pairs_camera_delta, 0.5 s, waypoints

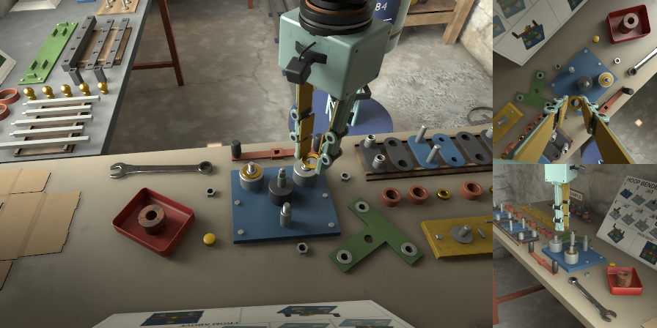R 121 -21 586, 4 67 74, -64 -55 53, 37. Camera 562, -5 -65 -76

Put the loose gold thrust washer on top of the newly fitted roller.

position x=-2 y=-8 z=+33 rotation rx=+1.5 ry=+0.2 rz=-0.2 grip=-4
